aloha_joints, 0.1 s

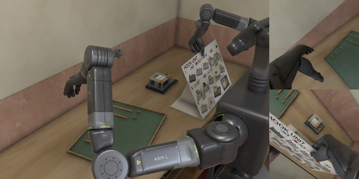R joints 133 70 -110 97 103 -99 19, 388 -393 251, -49 -6 -87, 86 12 -49, 1, tips 15 38 124, 20 54 126, 5 53 125, -12 52 122, -28 50 109. L joints 88 57 -41 101 71 -106 33, 480 332 326, 0 0 -100, -100 0 0, 96, tips 15 12 123, 21 -106 124, 4 -106 125, -13 -107 122, -28 -104 102. Torso joints 286. Base. Camera -123 792 845, 53 -65 -55, -78 -63 -1
[1.539, 0.987, -0.713, 1.768, 1.236, -1.847, 0.568, 1.00, 0.015, 0.012, 0.123, 0.021, -0.106, 0.124, 0.004, -0.106, 0.125, -0.013, -0.107, 0.122, -0.028, -0.104, 0.102, 2.317, 1.214, -1.923, 1.698, 1.805, -1.725, 0.340, 0.01, 0.015, 0.038, 0.124, 0.020, 0.054, 0.126, 0.005, 0.053, 0.125, -0.012, 0.052, 0.122, -0.028, 0.050, 0.109, 0.286, 0.000, 0.000, 0.000]

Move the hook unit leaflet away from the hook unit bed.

[1.539, 0.987, -0.712, 1.768, 1.236, -1.847, 0.568, 1.00, 0.015, 0.012, 0.123, 0.021, -0.106, 0.124, 0.004, -0.106, 0.125, -0.013, -0.107, 0.122, -0.028, -0.104, 0.102, 2.318, 1.213, -1.923, 1.699, 1.804, -1.726, 0.341, 0.03, 0.015, 0.037, 0.124, 0.020, 0.056, 0.126, 0.005, 0.056, 0.125, -0.012, 0.055, 0.121, -0.028, 0.053, 0.109, 0.286, 0.000, 0.000, 0.000]
